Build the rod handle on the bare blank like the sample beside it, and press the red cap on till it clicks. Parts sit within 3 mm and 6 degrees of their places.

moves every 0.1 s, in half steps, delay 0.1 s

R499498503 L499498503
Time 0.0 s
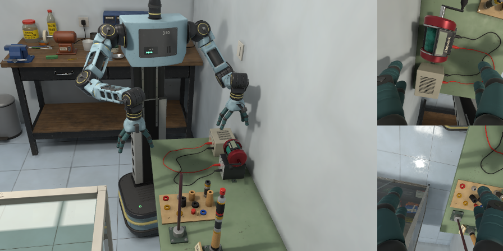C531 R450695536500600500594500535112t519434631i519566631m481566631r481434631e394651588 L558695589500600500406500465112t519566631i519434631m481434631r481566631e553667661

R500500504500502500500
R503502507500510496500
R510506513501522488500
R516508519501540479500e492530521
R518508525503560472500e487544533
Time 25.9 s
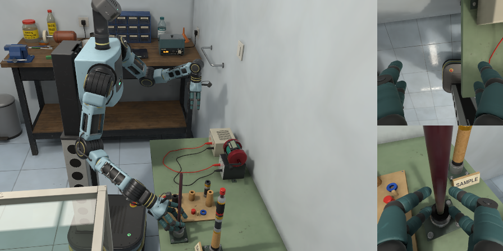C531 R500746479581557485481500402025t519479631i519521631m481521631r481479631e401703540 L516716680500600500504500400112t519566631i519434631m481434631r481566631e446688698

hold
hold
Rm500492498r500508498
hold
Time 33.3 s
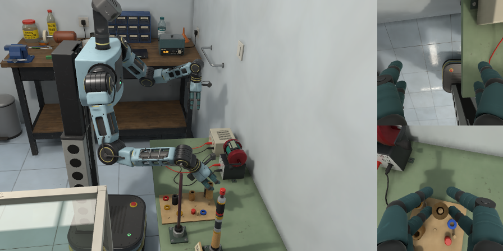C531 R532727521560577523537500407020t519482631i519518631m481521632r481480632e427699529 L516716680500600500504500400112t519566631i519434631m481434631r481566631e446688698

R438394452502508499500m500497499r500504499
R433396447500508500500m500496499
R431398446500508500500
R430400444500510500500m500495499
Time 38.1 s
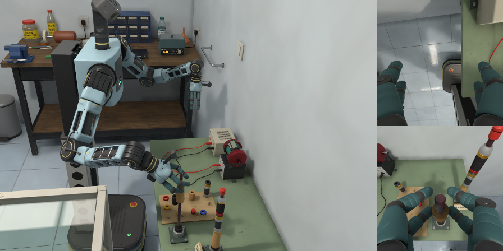C531 R500698480577562512516500401021t519482631i519518631m481520631r481481631e397688511 L515716680500600500504500400112t519566631i519434631m481434631r481566631e446688698

R495616503501500488500
R496614502
R496606502
R496594502m500487495
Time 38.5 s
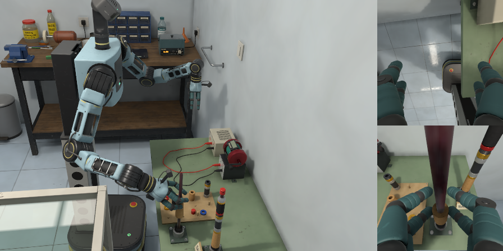C531 R500717480581557513516500401021t519482631i519518631m481520631r481481631e396694520 L515716680500600500504500400112t519566631i519434631m481434631r481566631e446688698

R496574502
R496554502m500486495
R496530502
hold
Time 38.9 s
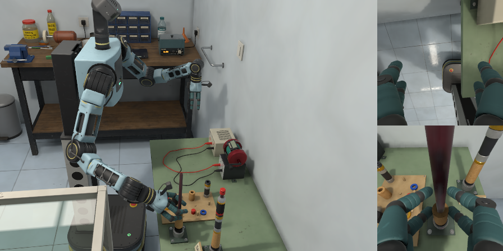C531 R500731480581557513516500401021t519482631i519518631m481519631r481481631e398697524 L516716680500600500504500400112t519566631i519434631m481434631r481566631e446688698

hold
Rr500512496
hold
Rm500485495
Rt500492500i500508500m500494496r500503497
R496498502500502500500m500495496r500501497
Rm500497496r500500497
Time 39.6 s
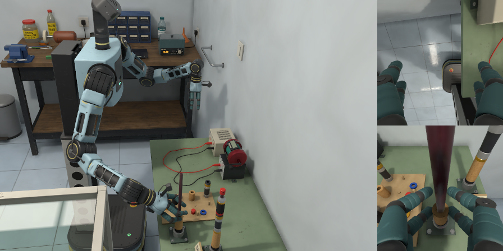C531 R500731480581557513516500401023t519480631i519520631m481520631r481481631e398697524 L516716680500600500504500400112t519566631i519434631m481434631r481566631e446688698

Rm500497497r500499498
R487496501500506504500m500498499r500498499
R469496499498512510500m500499500r500497500
R445496501500520518500m500501500r500495502
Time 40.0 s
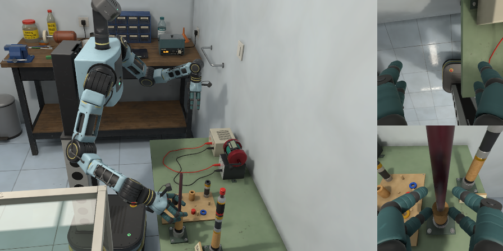C531 R499731480581557512514500401036t519474631i519526631m481520629r481479628e397697524 L515716679500600500504500400112t519566631i519434631m481434631r481566631e446688698

R429498504499528522500m500504501
R424500513499532527500m500506502r500496502
R428502525500534529500m500506502
R441502539501534530500
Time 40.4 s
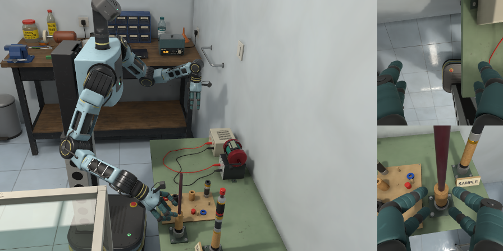C531 R489731480575567500500500400037t519474631i519526631m481522629r481475630e389696528 L515716680500600500504500400112t519566631i519434631m481434631r481566631e446688698

R457504553503534530500
R479506563505534531500
R497508570507534530500
R516510568509534529500
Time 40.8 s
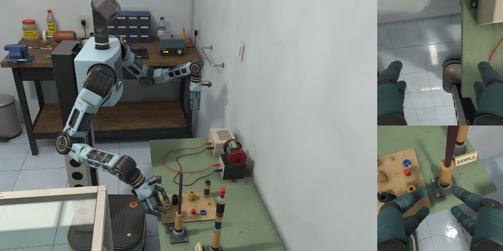C531 R481733488561578488481500402037t519474631i519526631m481526631r481474631e384697536 L515716680500600500504500400112t519566631i519434631m481434631r481566631e446688698

R528514564509534529500
R539516559511534528500
R546518556511534528500
R553522548513534527500
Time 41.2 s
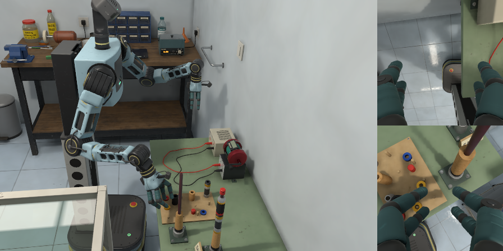C531 R484735498544588482462500408037t519474631i519526631m481526631r481474631e392701541 L516716680500600500504500400112t519566631i519434631m481434631r481566631e446688698

R561528540515532526500
R562532528515530524500e607510497
R561534513514528520500e600502493
R553534500512524516500
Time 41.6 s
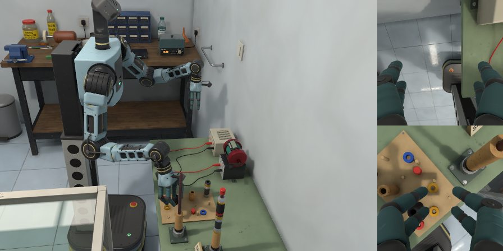C531 R494740505526595483445500417037t519474631i519526631m481526631r481474631e409704542 L516716680500600500504500400112t519566631i519434631m481434631r481566631e446688698

R541530488510518511500
R527522487506512508500
hold
hold
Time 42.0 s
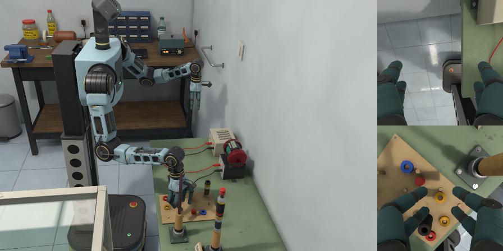C531 R501746504516598486435500424037t519474631i519526631m481526631r481474631e422704540 L516716680500600500504500400112t519566631i519434631m481434631r481566631e446688698

hold
hold
R499504498t500505500i500495500m500496500r500504500
R499510498
R499518498t500505500m500496500r500504500
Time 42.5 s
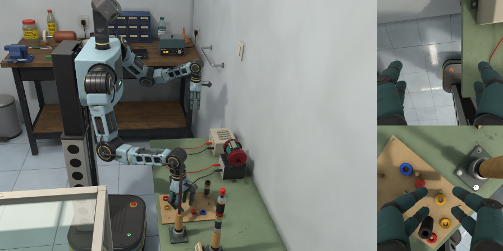C531 R502746504515598486434500425035t519474631i519526631m481526631r481474631e423703540 L515716680500600500504500400112t519566631i519434631m481434631r481566631e446688698

R499522498t500505500i500495500m500496500r500504500
R497524499t500505500i500496500m500496500r500504500
R497524499i500496500m500496500r500504500
R497522499t500501500i500499500m500499500r500500501
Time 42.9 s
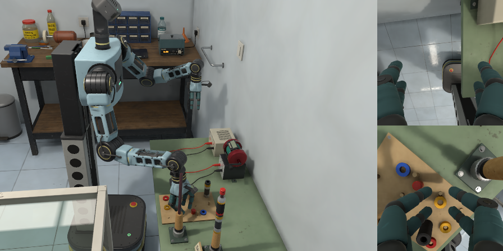C531 R502750504515598486434500425021t519482631i519519631m481520631r481480631e423704540 L515716680500600500504500400112t519566631i519434631m481434631r481566631e446688698

R498522501t500506498i500491498m500492498r500508498
R500518500t500501500i500499500m500498500r500502500
R498516501t500505498i500493498m500493498r500508498
R498514501t500497501i500502501m500501501r500499501
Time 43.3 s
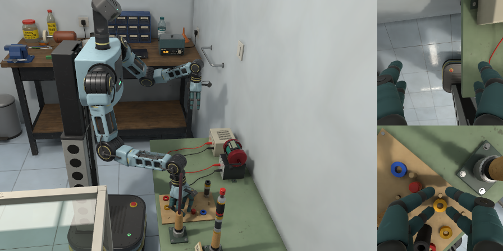C531 R502754504515598486434500425013t519486630i519515630m481516630r481484630e423704540 L515716680500600500504500400112t519566631i519434631m481434631r481566631e446688698

R498514501
hold
hold
hold
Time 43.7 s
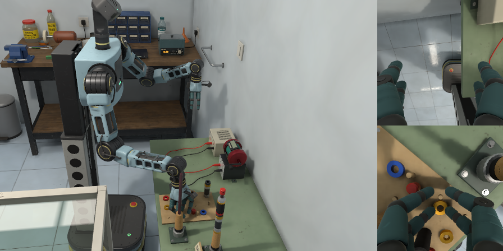C531 R502756504515598486434500425016t519483631i519516631m481516631r481484631e423704541 L515716680500600500504500400112t519566631i519434631m481434631r481566631e446688698

Ri500501500
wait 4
R499500498
hold
hold
hold
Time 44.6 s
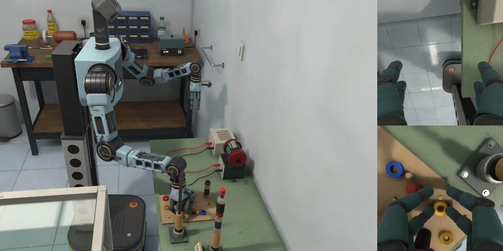C531 R502756503515598486434500425018t519483631i519517631m481516631r481483631e423704540 L515716680500600500504500400112t519566631i519434631m481434631r481566631e446688698

Rt500505500i500496500m500496500r500505500
Ri500495500
Rt500505500m500496500r500499500
Rt500505500i500495500m500495500r500498500
Rt500505500i500495500m500495500r500498500
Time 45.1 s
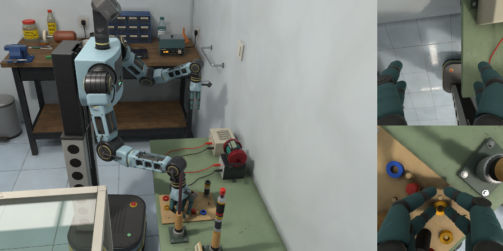C531 R502756503515598486434500425009t519488631i519513631m481514631r481485631e423704540 L515716680500600500504500400112t519566631i519434631m481434631r481566631e446688698

Rt500505500i500495500m500496500
Rt500505500i500495500m500501500
Rt500504500i500495500
Rt500503499i500496499m500496499r500505499
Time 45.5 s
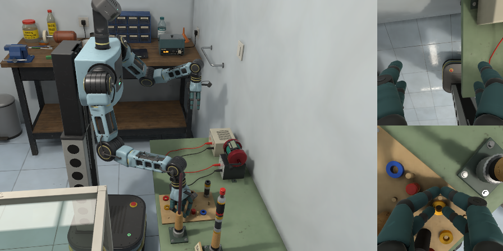C531 R502756503515598486434500425000t519493631i519508631m481511631r481484631e423704540 L515716680500600500504500400112t519566631i519434631m481434631r481566631e446688698

Rt500511494i500483491m500482492r500519492
R497498499t500508496i500488494m500486495r500514495
Rt500503499i500496498m500494499r500505499
R498496501t500502499m500494498
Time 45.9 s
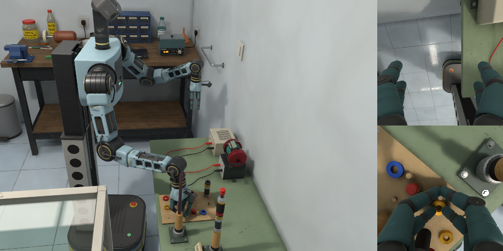C531 R502756503515598486434500425000t519495631i519506631m481510631r481485631e423704540 L515716680500600500504500400112t519566631i519434631m481434631r481566631e446688698

R498488501t500502499i500497498
R498478501t500502499
R495456509
R493434519r500506498
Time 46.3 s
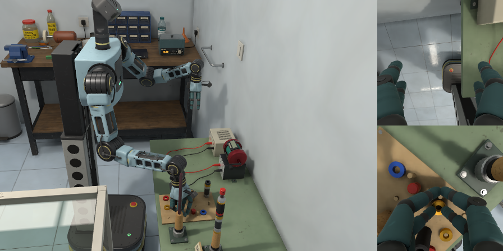C531 R502754503515598486434500425000t519495631i519507631m481509631r481485631e423704540 L516716680500600500504500400112t519566631i519434631m481434631r481566631e446688698

R483426543e488504512
R475430565e480506523
R471456575e471508529
R473482570
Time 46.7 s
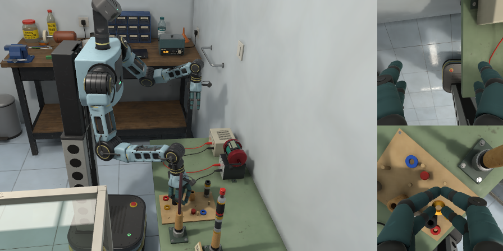C531 R500742511516598486434500425000t519495631i519507631m481509631r481485631e421704542 L515716680500600500504500400112t519566631i519434631m481434631r481566631e446688698

R481506549t500501499
R489518525
R497518508
R498514501t500502499
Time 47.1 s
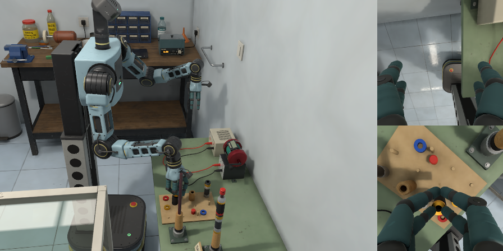C531 R497743518516598486434500425000t519494631i519507630m481509631r481485631e416705547 L515716680500600500504500400112t519566631i519434631m481434631r481566631e446688698

R498508501
hold
hold
hold
R497498499
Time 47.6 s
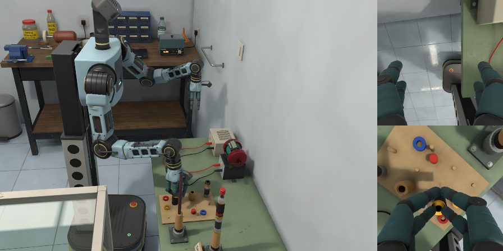C531 R497745518515598486434500425000t519494631i519507630m481509631r481485631e416705547 L515716680500600500504500400112t519566631i519434631m481434631r481566631e446688698

R497496499t500497500i500502500m500500499r500502499
R497494499497502495500t500487501i500512501m500509500r500495500
R496494502492502488500t500480501i500519501m500516501r500489500
R495494504484500481500t500482500i500518500m500516500r500488500
R494496505477500473500i500512500
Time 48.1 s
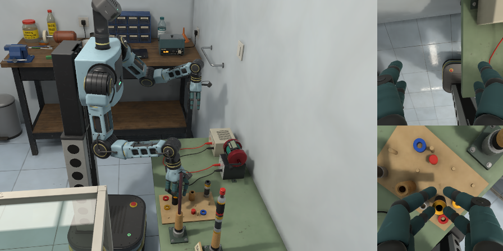C531 R497744518518597485434500425016t519483631i519515631m481515631r481482631e415705548 L516716680500600500504500400112t519566631i519434631m481434631r481566631e446688698

R494502505472500469500
R493508508471500465500t500499500i500502500
R493512508471500465500m500501500
R493512508471500465500
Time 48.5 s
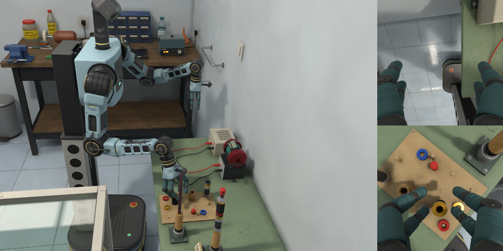C531 R497744519533590471434500425038t519473631i519527631m481526631r481474631e405705551 L515716680500600500504500400112t519566631i519434631m481434631r481566631e446688698

R494510505479500474500
hold
hold
hold
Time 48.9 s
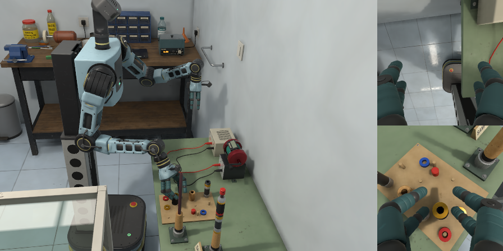C531 R496745520546579460434500425038t519473631i519527631m481526631r481473631e395703555 L515716680500600500504500400112t519566631i519434631m481434631r481566631e446688698

hold
hold
Rt500505500i500495500m500496500r500505500
R499498498
R501498497500498500500t500505500i500495500m500496500r500505500
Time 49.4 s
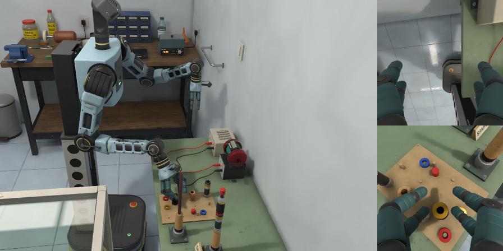C531 R496746520546579460434500425036t519474631i519526631m481526631r481474631e395703555 L515716680500600500504500400112t519566631i519434631m481434631r481566631e446688698

Rt500505500i500495500m500496500r500505500e501500488
Ri500496500m500496500
R498500501500498500500t500502499i500496499r500504499
R498500501t500506498i500489497m500490497r500511497
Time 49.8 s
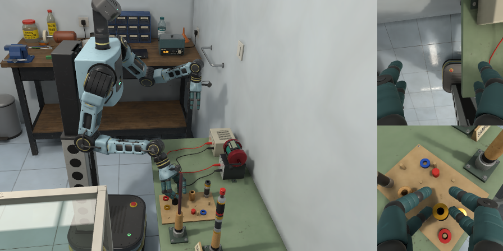C531 R497745519547579460434500424024t519480631i519520631m481521631r481480631e395703554 L516716680500600500504500400112t519566631i519434631m481434631r481566631e446688698

R498500501500498500500t500510496i500484494m500484494r500517494
R499498498t500511496i500483493m500481493r500519493
R499496498t500496502i500506502m500499501r500499501
R497490499
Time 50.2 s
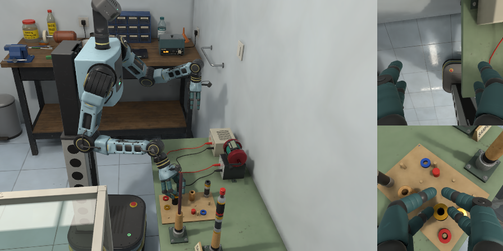C531 R497745519547579460435500424000t519490627i519505626m481519630r481482631e395703554 L515716680500600500504500400112t519566631i519434631m481434631r481566631e446688698

R498482501
R498466501
R497448499500498500500m500498500
R497424493500494500500r500501499
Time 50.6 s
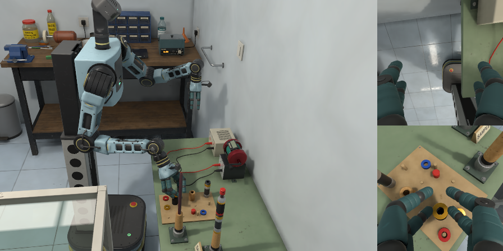C531 R497743520547579460435500424019t519482631i519517631m481520632r481480632e395703554 L515716680500600500504500400112t519566631i519434631m481434631r481566631e446688698

R497404484500488500500m500497499e505502469
R496388473500482500500r500502499e510500451
R493380461500478500500e518500439
R491376453500476500500r500503499e524498434
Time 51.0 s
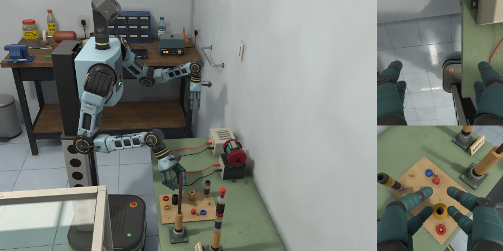C531 R496729518549579463440500420020t519481631i519518631m481519632r481480631e396703550 L515716680500600500504500400112t519566631i519434631m481434631r481566631e446688698

R491376447500474500500
R493378442500472500500m500497499
R492380435499472498500r500503499
R492384431497472499500r500504499
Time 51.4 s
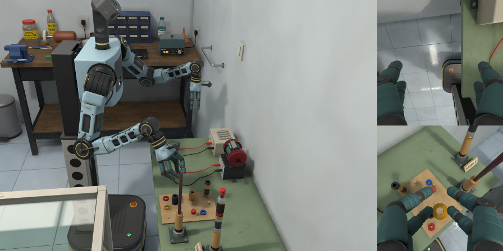C531 R495708509554579471452501412020t519481631i519518631m481519631r481480631e400703539 L515716680500600500504500400112t519566631i519434631m481434631r481566631e446688698

R492386426497472499500e562476416
R492392422500474500500e561466408
R493398419500476500500e541448395
R495414418500478500500r500504499e514436394
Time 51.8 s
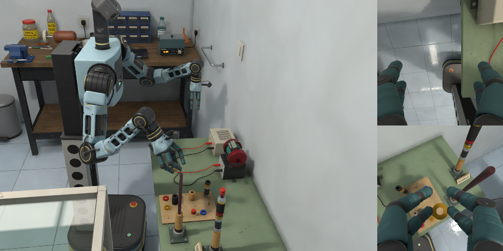C531 R494687496558579481469500405020t519481631i519518631m481519631r481480631e412698521 L515716680500600500504500400112t519566631i519434631m481434631r481566631e446688698

R497432422500482500500e494432401
R499456432499486498500r500505499e482440424
R501474445499490498500m500496498e488458450
R502488466
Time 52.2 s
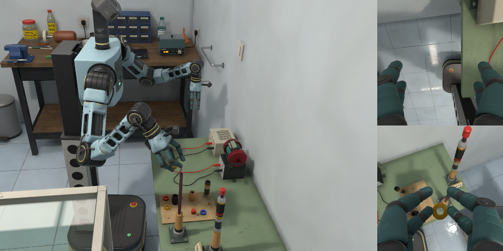C531 R494677485560579487478501402020t519481631i519518631m481519631r481481631e411689509 L515716680500600500504500400112t519566631i519434631m481434631r481566631e446688698

hold
R500498496
hold
Rr500505499
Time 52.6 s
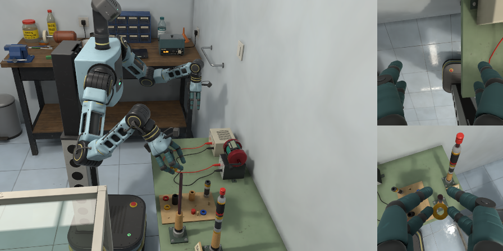C531 R494676480561579488480500402020t519481631i519518631m481519631r481481631e410686506 L515716680500600500504500400112t519566631i519434631m481434631r481566631e446688698

Rm500495499
R504500500
R521502497
R531506496r500505498
R535510495m500495499
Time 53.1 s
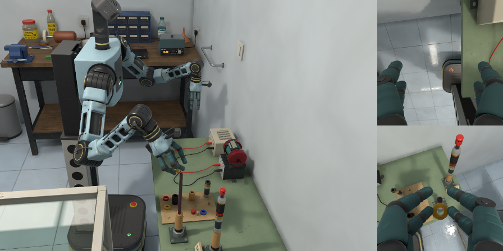C531 R496676480561579488480500402020t519481631i519518631m481519631r481481631e411686506 L515716680500600500504500400112t519566631i519434631m481434631r481566631e446688698

R527514496
R514518498r500505498
R503532501498500496500m500494499
R496550502498500490500
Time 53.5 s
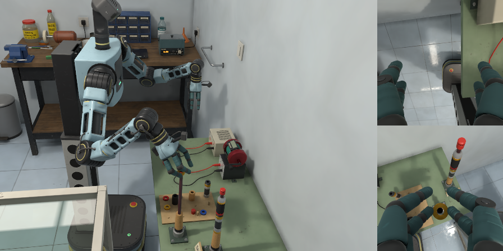C531 R501679479561579488480500402020t519481631i519518631m481519631r481481631e413685505 L516716680500600500504500400112t519566631i519434631m481434631r481566631e446688698

R495574503496500482500
R493596503495500471500r500506499
R488610503493500466500e427560603
R486616504491500462500
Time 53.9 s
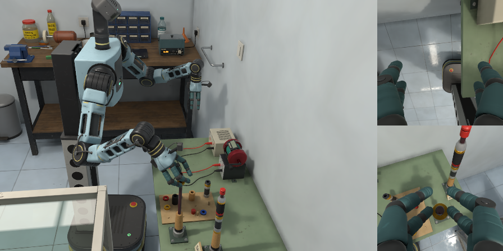C531 R501692479569571487481501402020t519481631i519518631m481519631r481481631e407692513 L515716680500600500504500400112t519566631i519434631m481434631r481566631e446688698

R488618503492500468500
R492620502496500478500
R494614501m500494498
R496604502r500506498
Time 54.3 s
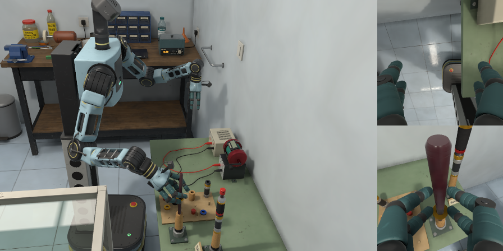C531 R500711479580558485481500402020t519481631i519518631m481519632r481481631e397700530 L515716680500600500504500400112t519566631i519434631m481434631r481566631e446688698

R496588502
R498568501
R498544501r500507498
R498522501
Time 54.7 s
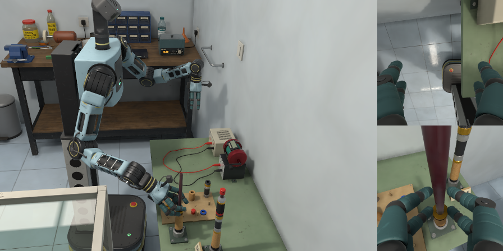C531 R500726479580557485481500402020t519481631i519518631m481519631r481481631e396701535 L516716680500600500504500400112t519566631i519434631m481434631r481566631e446688698

R496508502m500493498
hold
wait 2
Rt500493500i500508500m500502498r500498499
Rm500503498r500497499
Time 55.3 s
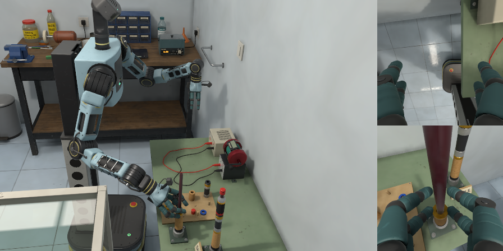C531 R500728479580558485481500402023t519480631i519519631m481519631r481481631e396701535 L515716680500600500504500400112t519566631i519434631m481434631r481566631e446688698

Rm500504498r500496499
R494498501500498500500m500504499r500495499
R473498508498496501500t500499500m500504501r500495500
R448496520500494504500r500496501
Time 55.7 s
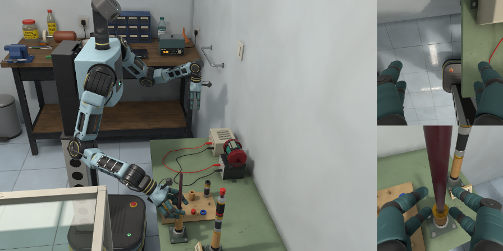C531 R499728479580558485481500402035t519475631i519526631m481523629r481477630e396701535 L515716680500600500504500400112t519566631i519434631m481434631r481566631e446688698

R434494548501490506500r500498501
R441490576502488508500m500501501
R474488600502484510500
R514486610501484513500
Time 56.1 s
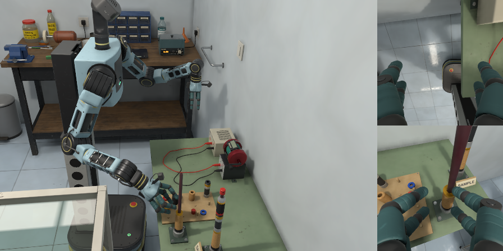C531 R490727487579561489486500401035t519474631i519526631m481526631r481474631e387699539 L515716680500600500504500400112t519566631i519434631m481434631r481566631e446688698

R550486611501482513500
R572488608501482513500
R582490601501482513500
R589492595501482513500
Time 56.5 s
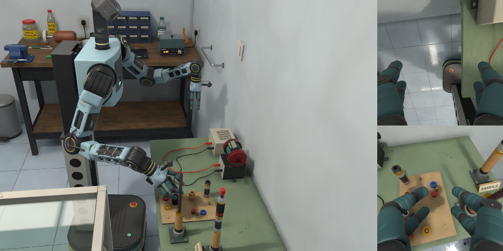C531 R498725506575566497496500400035t519474631i519526631m481526631r481474631e389701543 L516716680500600500504500400112t519566631i519434631m481434631r481566631e446688698

R592494589501482513500
R596496588501484513500
R596498583499484512500
R595502579499486512500
